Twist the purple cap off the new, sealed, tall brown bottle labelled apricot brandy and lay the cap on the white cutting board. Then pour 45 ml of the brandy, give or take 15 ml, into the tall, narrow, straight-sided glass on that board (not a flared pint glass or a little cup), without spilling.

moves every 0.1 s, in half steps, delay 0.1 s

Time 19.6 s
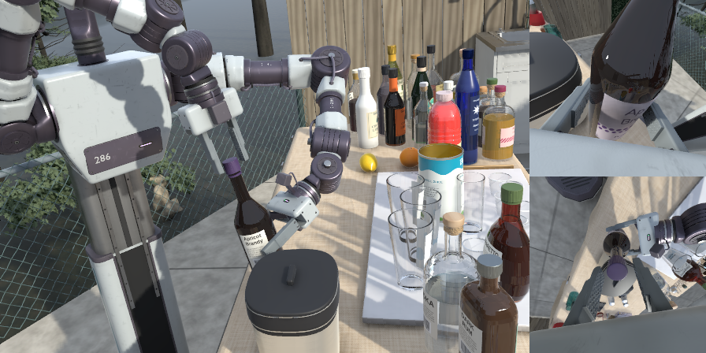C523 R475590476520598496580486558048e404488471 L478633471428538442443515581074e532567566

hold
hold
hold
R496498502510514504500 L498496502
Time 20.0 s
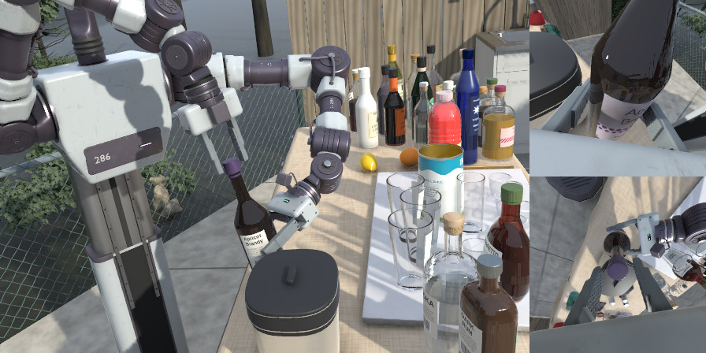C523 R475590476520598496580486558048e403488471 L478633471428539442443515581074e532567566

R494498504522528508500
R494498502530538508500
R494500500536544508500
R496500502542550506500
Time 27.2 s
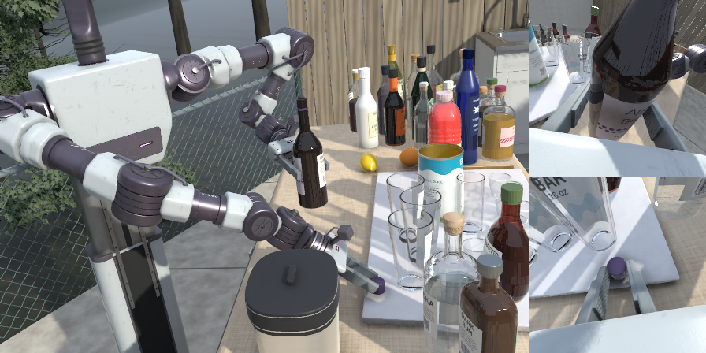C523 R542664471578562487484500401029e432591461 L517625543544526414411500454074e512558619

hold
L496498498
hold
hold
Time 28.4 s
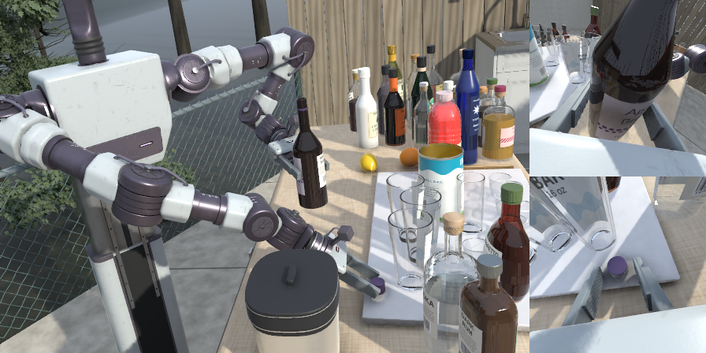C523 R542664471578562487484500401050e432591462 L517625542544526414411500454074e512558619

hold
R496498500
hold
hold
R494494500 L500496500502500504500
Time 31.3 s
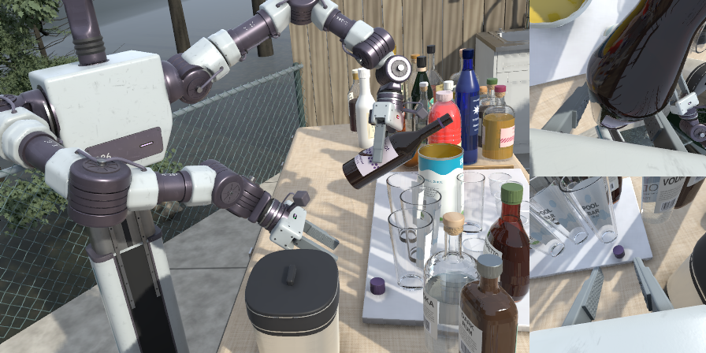C523 R522644474578562487484500401050e421578441 L559625539475587458455451425072e521526590

hold
hold
hold
hold
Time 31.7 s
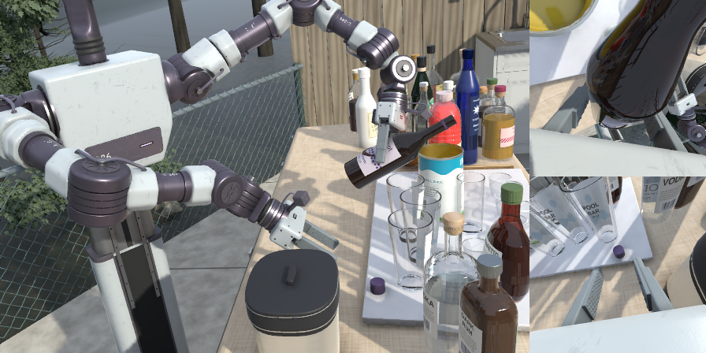C523 R522644474578562487484500401050e421578441 L560625539474587459455451425072e521526589

hold
L494494502500500502500
L494494504
hold
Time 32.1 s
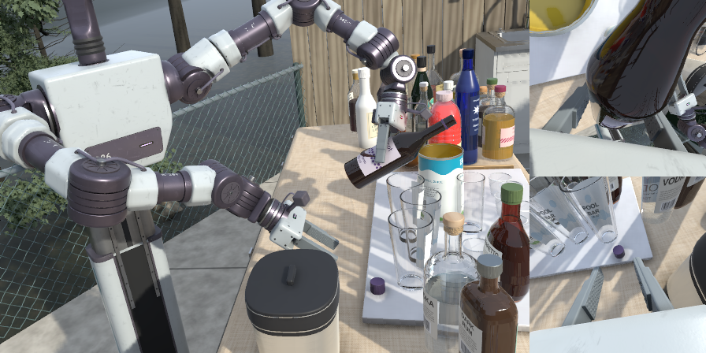C523 R522644474578562487484500401050e421578441 L559625539474587459455451425072e521526589

hold
hold
L494488498500498502500
L494482496502498506500
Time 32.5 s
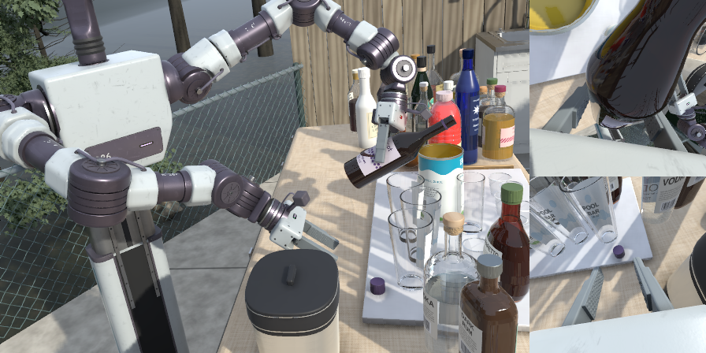C523 R522644474578562487484500401050e421578441 L559625539474587459455451425072e521526589

L490476490504498510500
L488474486506498512500
L486476482506498514500
L486480480508496518500
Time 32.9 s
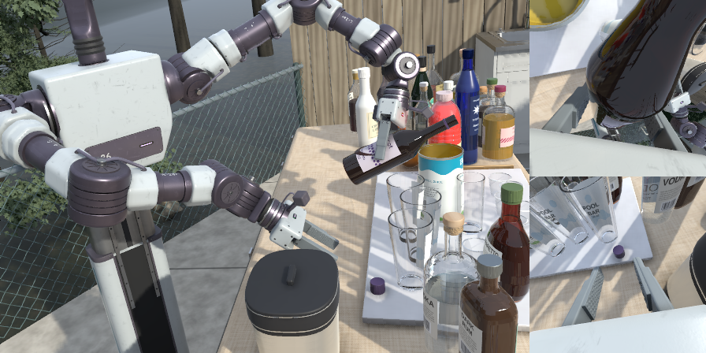C523 R522644474578562487484500401050e421578441 L558621537468587461460451423072e522524584

L484490480508496520500
L486494480508496518500
L486498482506496516500
L488496484506496514500
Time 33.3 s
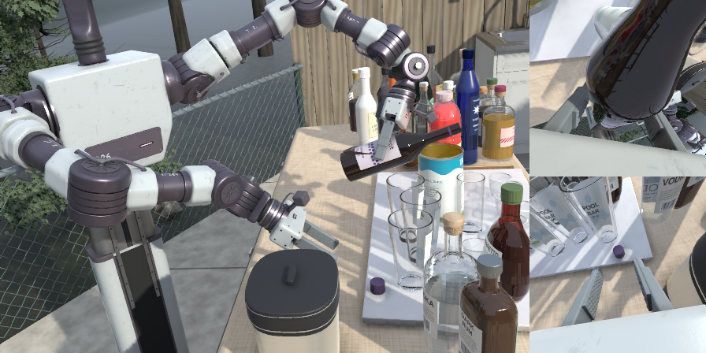C523 R522644474578562487484500401050e421578441 L556620532458584465469451419072e525527577

L490496490504498510500
L492494492502498506500
hold
L494494500500500502500
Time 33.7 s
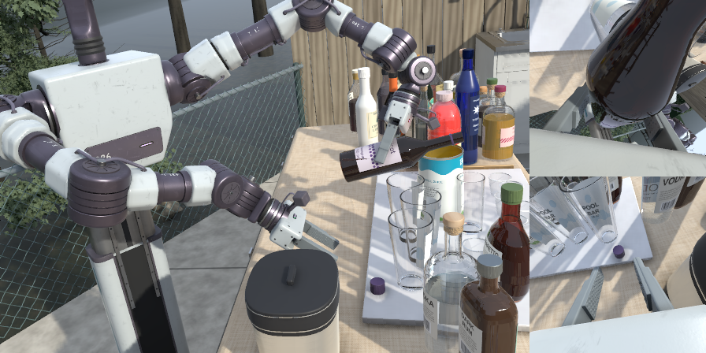C523 R522644474578562487484500401050e421578441 L555620530453582467474451417072e526528574

hold
hold
hold
hold
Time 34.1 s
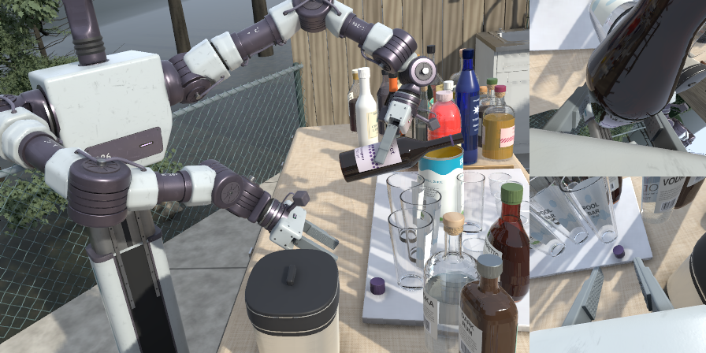C523 R522644474578562487484500401050e421578441 L555621530453582467474451417072e526529574

hold
hold
hold
hold
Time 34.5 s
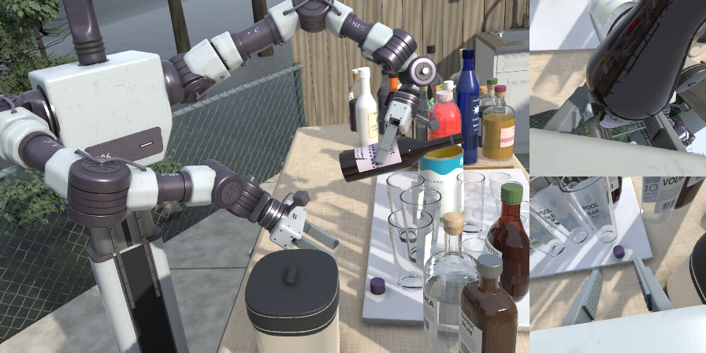C523 R522644474578562487484500401050e421578441 L555621530453582467474451417072e526529574

hold
L492494500502500510500
L490494500504500518500
L492494500504500518500
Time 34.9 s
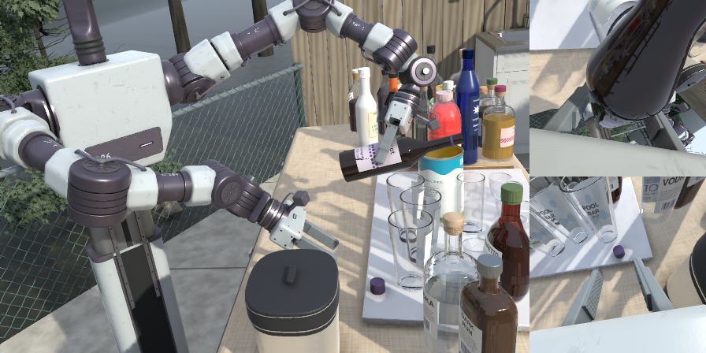C523 R522644474578562487484500401050e421578441 L554620530449580468476451416072e527531571

L492494500502500514500
L492492502500500510500
L492492502500500506500
L496492502500500504500
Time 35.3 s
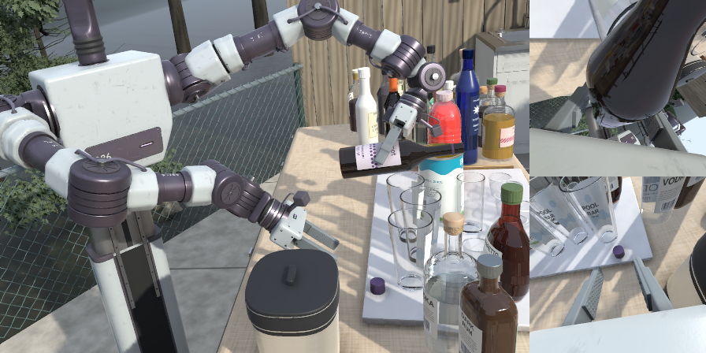C523 R522644474578562487484500401050e421578441 L554620529442575469481450416072e529534569

hold
L496496500500500502500
L494494500
hold
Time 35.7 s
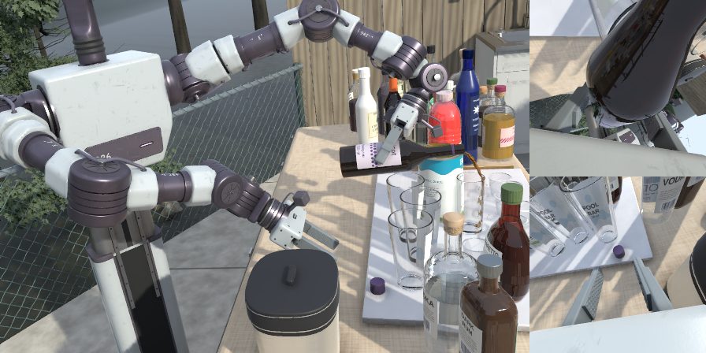C523 R522644474578562487484500401050e421578441 L554620529441574469481450415072e529535568

hold
L496494502
hold
hold
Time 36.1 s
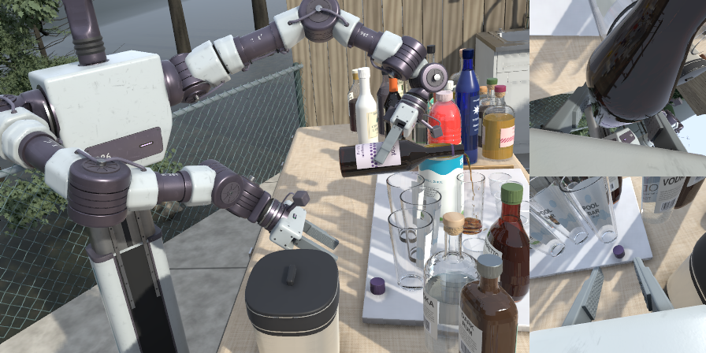C523 R522644474578562487484500401050e421578441 L554620529441574469481450415072e529535568

L496494502500500502500
hold
hold
hold
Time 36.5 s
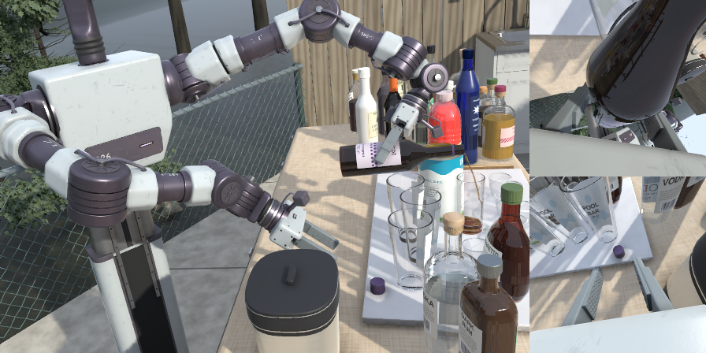C523 R522644474578562487484500401050e421578441 L554620530440574469482450415072e529535568

hold
hold
hold
hold
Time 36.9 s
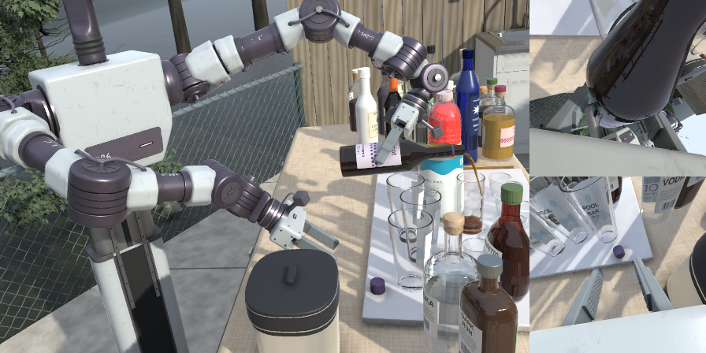C523 R522644474578562487484500401050e421578441 L554620529440574469482450415072e529535568

hold
hold
L494496502500500498500
L496496500500500496500
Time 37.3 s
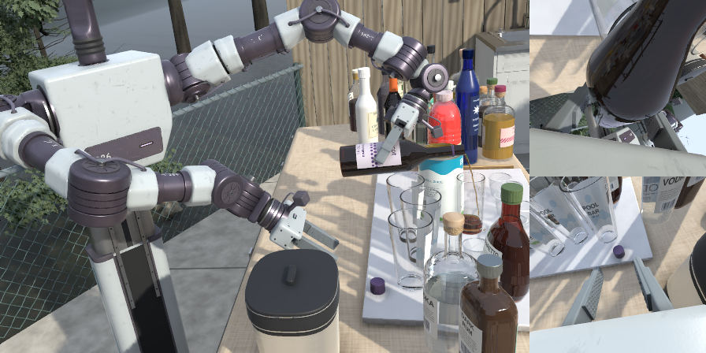C523 R522644474578562487484500401050e421578441 L554620529440574469482450415072e529535568

L496496500498500494500
L498496502498500492500
L496496502498500492500
L498496502498500490500
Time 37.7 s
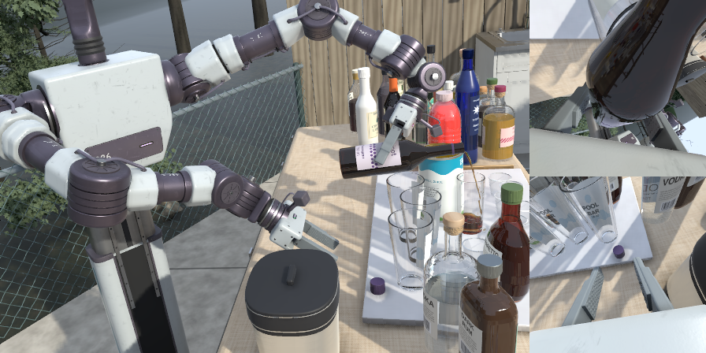C523 R522644474578562487484500401050e421578441 L554621529444577469479451416072e528532570

L500496500496500488500
L502494500496500484500
L504494500496500482500
L504494500496500480500
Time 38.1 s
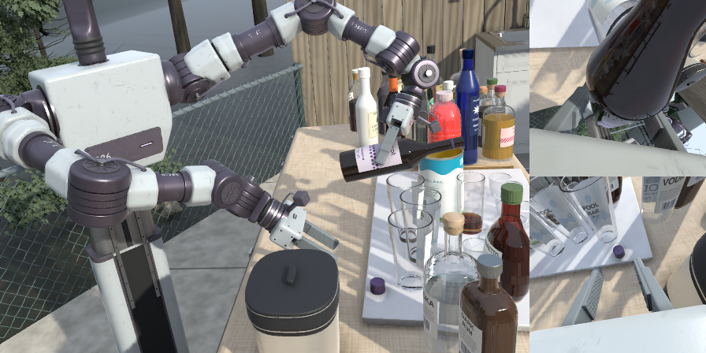C523 R522644474578562487484500401050e421578441 L555621529453582467474451417072e526528574

L508494500496500478500
L510488498494500476500
L514484498494500474500
L516480498494500474500e484474522
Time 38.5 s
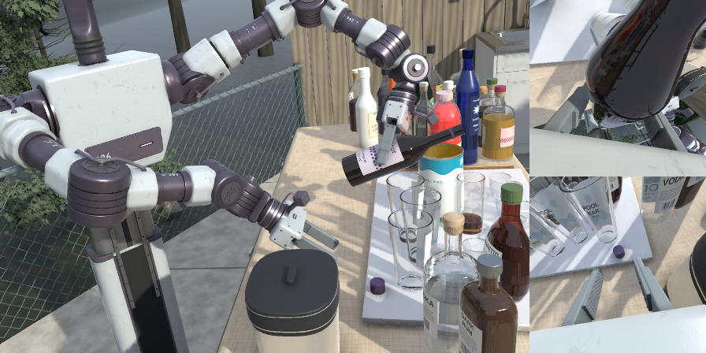C523 R522644474578562487484500401050e421578441 L558620529468587464466454418072e523524580

L516478500494500476500
L510480506496500482500
L502488516498500488500
L498496530496502488500
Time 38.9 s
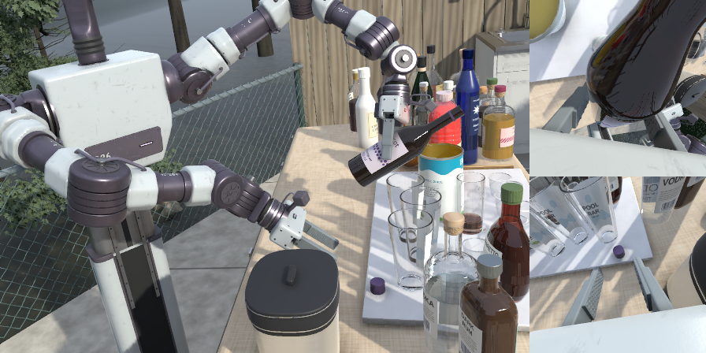C523 R522644474578562487484500401050e421578441 L561618529482590461458457420072e520520585

L498502542494502484500
L498506548494502482500
L498508546496502484500
L496508534496502488500
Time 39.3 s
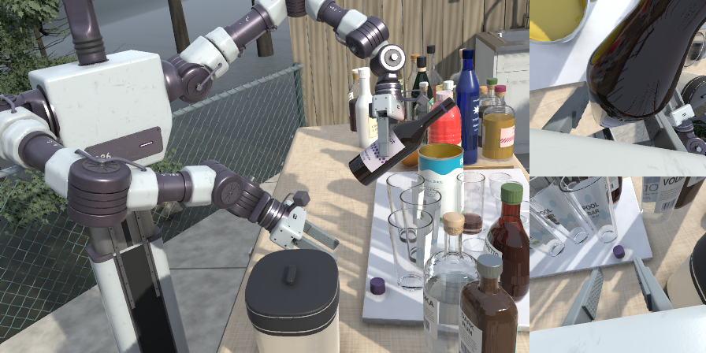C523 R522644474578562487484500401050e421578441 L562619537493591458452460422072e516520596

L496506522498502492500
L494502512
hold
L496494500
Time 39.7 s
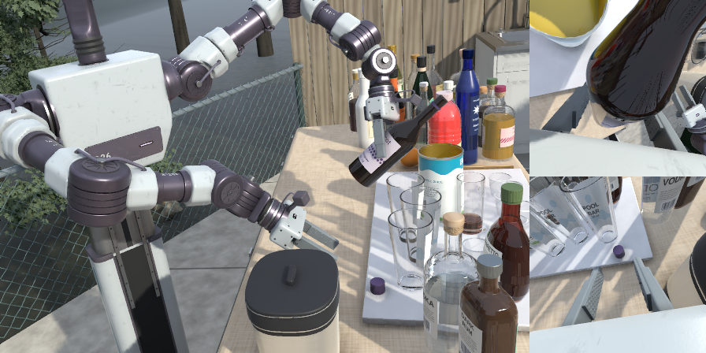C523 R522644474578562487484500401050e421578441 L562622541497590457449462423072e515520599

hold
L496494502498500498500
L494494502
L494494502500500500500
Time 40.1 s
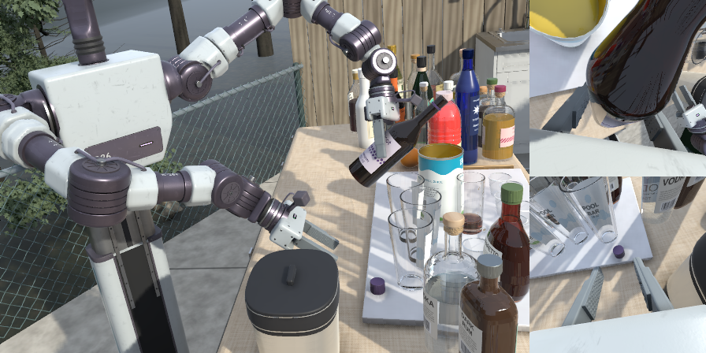C523 R522644474578562487484500401050e421578441 L562622541498590457449462423072e515520599

hold
hold
hold
hold
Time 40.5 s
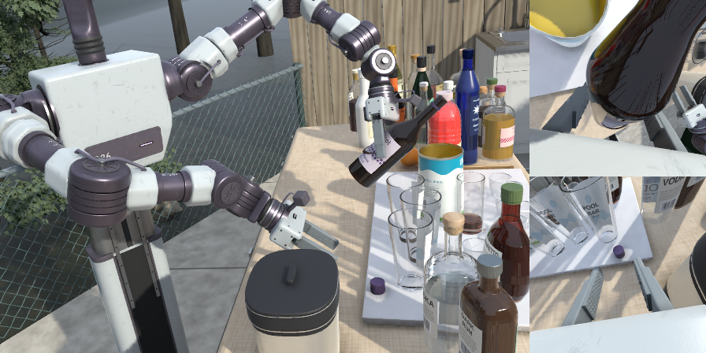C523 R522644474578562487484500401050e421578441 L562622541497590457449462423072e515520599

hold
L498496506498500496500
L500500514498500490500
L502508528498500484500
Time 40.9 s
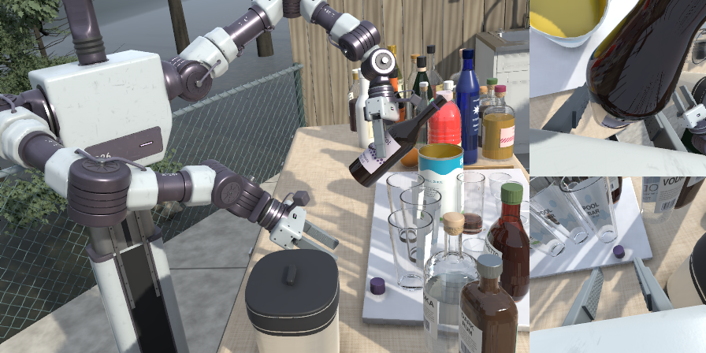C523 R522644474578562487484500401050e421578441 L563622542500590457448463423072e514520600

L504514540496500476500e484502528
L508520554496502470500e480504536
L510524566494502466500e478510540
L509528574492504466500e480516542
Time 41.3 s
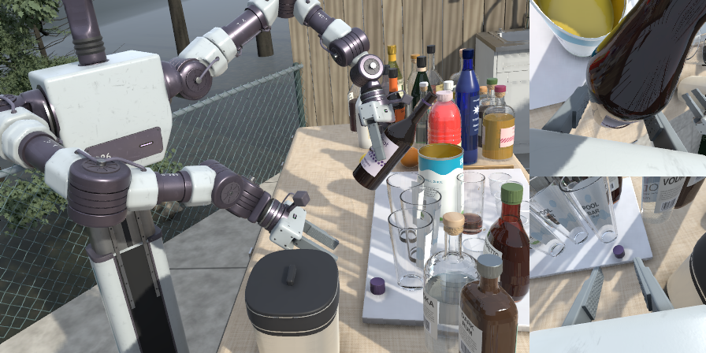C523 R522644474578562487484500401050e421578441 L565626551517587454441472424072e509521608

L507528582492504466500
L505524586492504464500
L503518588492506464500
L501508586490508466500
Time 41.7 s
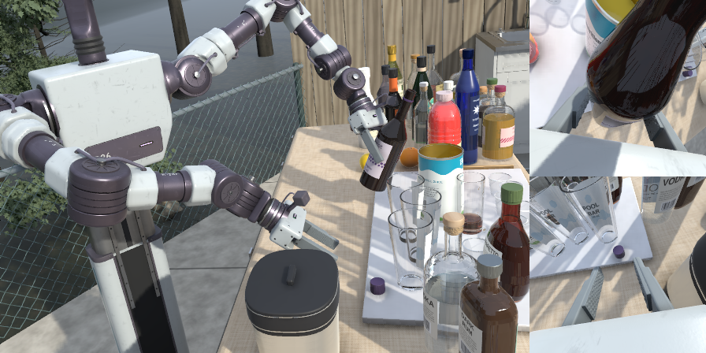C523 R522644474578562487484500401050e421578441 L568633567537577448433483428072e505526617

L503500586490508466500
L503498572490506470500
L508500554490506474500
L510510528492504480500
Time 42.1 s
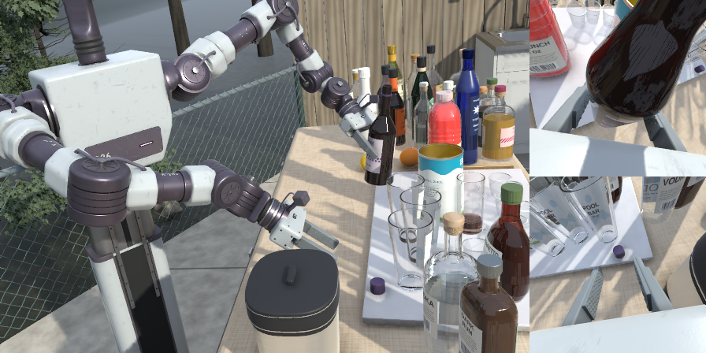C523 R522644474578562487484500401050e421578441 L569634584550563441427495432072e504535623

L512520508496504486500
L512528494
L508532488498500498500
L502528492
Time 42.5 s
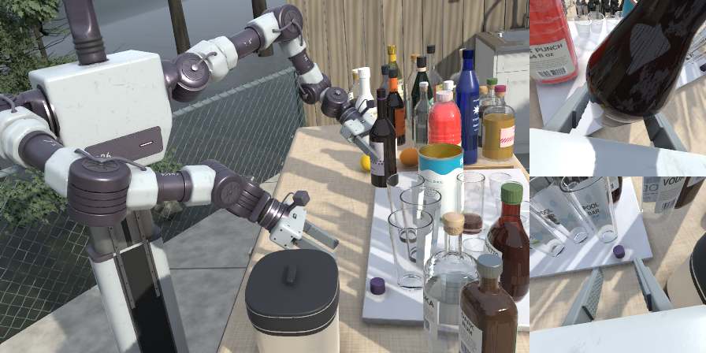C523 R522644474578562487484500401050e421578441 L573640585553558438425499434072e507544622

L498520496
L498508500
L496500500
L494498502
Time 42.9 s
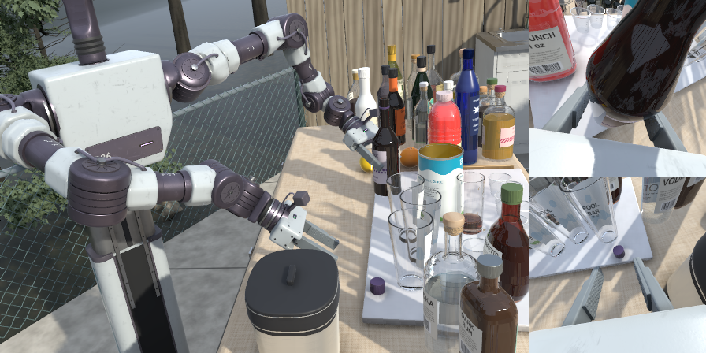C523 R522644474578562487484500401050e421578441 L573644584554557438425498434072e509547622

hold
L494498502500500500500
hold
hold
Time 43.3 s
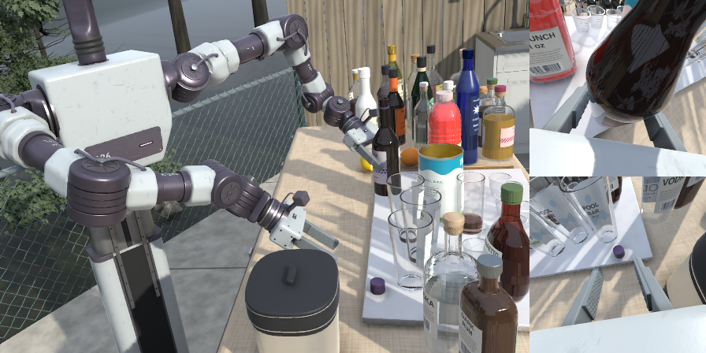C523 R522644474578562487484500401050e421578441 L573644584554557438425499434072e509548622

L496502500500500500532
hold
hold
hold
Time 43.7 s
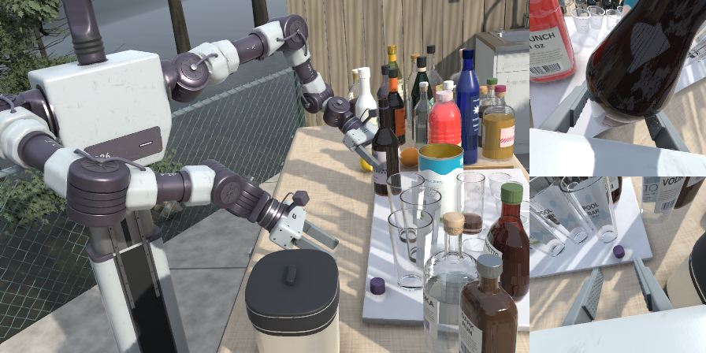C523 R522644474578562487484500401050e421578441 L573644584554557438425499434084e509548622

hold
hold
hold
hold
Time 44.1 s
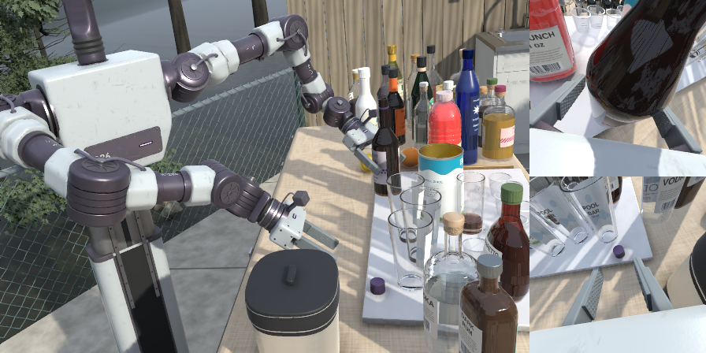C523 R522644474578562487484500401050e421578441 L573645584554557438425499434104e509548622

hold
hold
hold
hold
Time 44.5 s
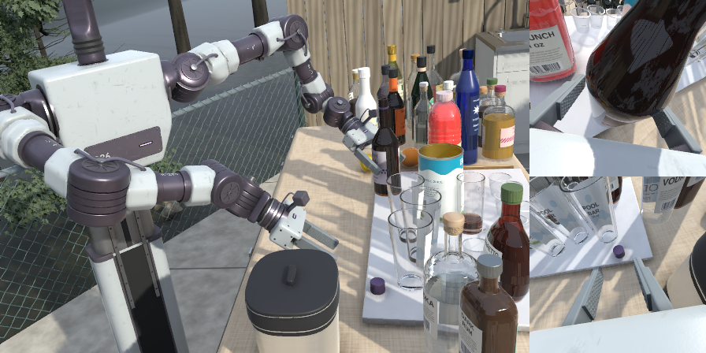C523 R522644474578562487484500401050e421578441 L573645584554557438425499434104e509548621

L498500500
hold
hold
hold
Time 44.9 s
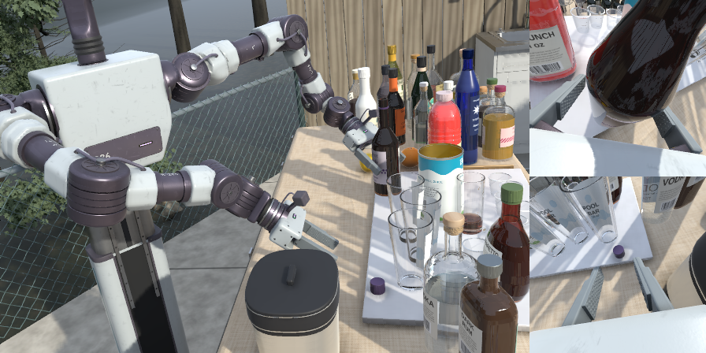C523 R522644474578562487484500401050e421578441 L573645584554557438425499434104e509548621

L490496508
L482494518
L468490534
L454488548502500502500
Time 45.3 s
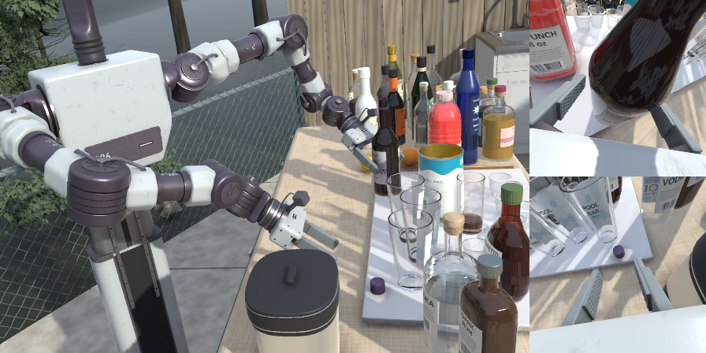C523 R522644474578562487484500401050e421578441 L571644587554557438425499434104e508547622

L442484562506500506500
L435482572510500508500
L435482570512500510500
L442484562514500512500e488458498
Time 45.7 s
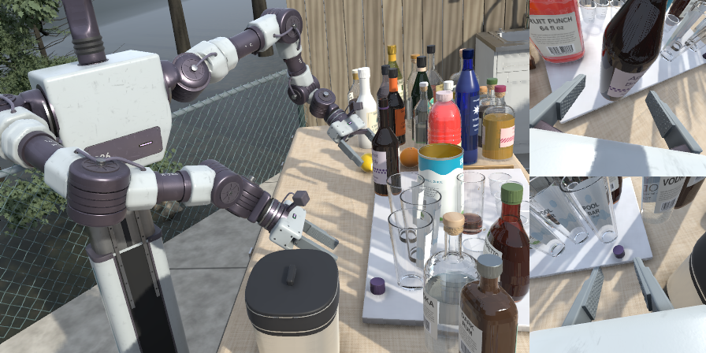C523 R522644474578562487484500401050e421578441 L560641600552563442425499433104e504539624

L458490544512500510500
L472494528508500508500
L486498514
L494498506502502502500
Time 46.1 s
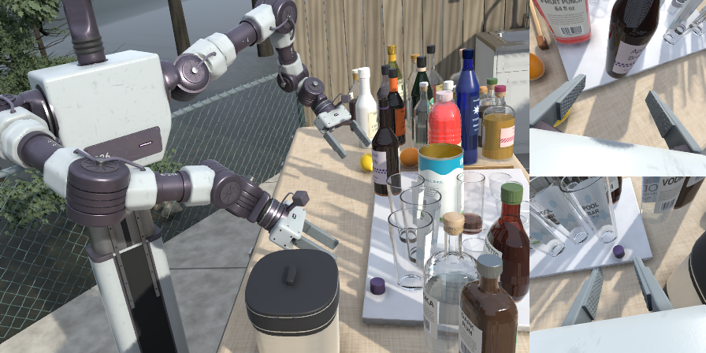C523 R522644474578562487484500401050e421578441 L552638608547570446426499433104e503534623

hold
hold
hold
L496500500
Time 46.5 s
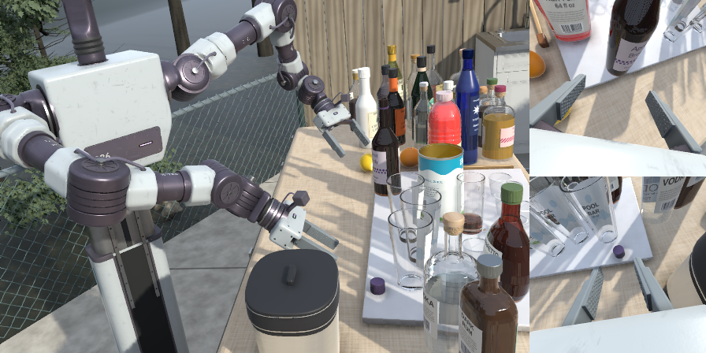C523 R522644474578562487484500401050e421578441 L552638608546570446425499434104e503533623

hold
hold
hold
hold
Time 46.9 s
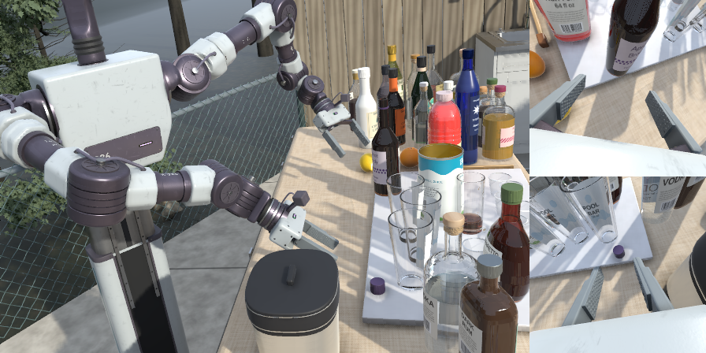C523 R522644474578562487484500401050e421578441 L552638608546570446425499434104e503533623

hold
hold
hold
hold
